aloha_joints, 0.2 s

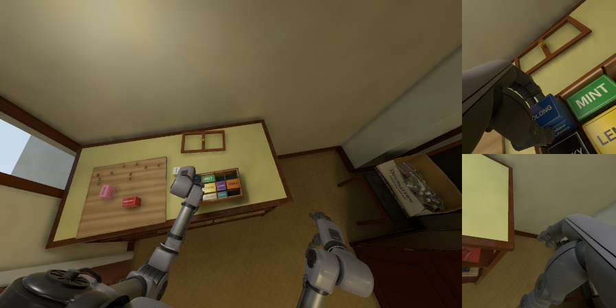R joints -18 0 137 0 -82 0, 350 -270 1103, 0 0 -100, 100 0 0, 96, tips 15 -12 123, 26 105 124, 5 106 125, -16 106 122, -40 102 103. L joints -10 -1 99 -22 -58 34, 421 315 963, 0 1 -100, -88 -48 -1, 39, tips 15 -19 124, 23 -73 125, 5 -72 125, -12 -43 56, -28 -40 51. Torso joints 688. Base. Camera 221 22 1783, 44 16 -88, 34 -94 0
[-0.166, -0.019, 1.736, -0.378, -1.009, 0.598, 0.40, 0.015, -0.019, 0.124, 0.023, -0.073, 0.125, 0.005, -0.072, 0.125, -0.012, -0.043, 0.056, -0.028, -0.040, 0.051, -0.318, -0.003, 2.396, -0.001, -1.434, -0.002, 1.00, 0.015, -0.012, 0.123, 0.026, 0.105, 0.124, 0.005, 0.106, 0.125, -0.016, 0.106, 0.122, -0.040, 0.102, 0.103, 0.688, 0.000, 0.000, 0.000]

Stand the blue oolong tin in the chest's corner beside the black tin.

[-0.165, -0.018, 1.695, -0.386, -0.973, 0.616, 0.25, 0.016, -0.027, 0.123, 0.023, -0.069, 0.125, 0.005, -0.067, 0.124, -0.012, -0.042, 0.057, -0.028, -0.041, 0.051, -0.317, -0.003, 2.396, -0.001, -1.434, -0.002, 1.00, 0.015, -0.012, 0.123, 0.026, 0.105, 0.124, 0.005, 0.106, 0.125, -0.016, 0.106, 0.122, -0.040, 0.102, 0.103, 0.688, 0.000, 0.000, 0.000]
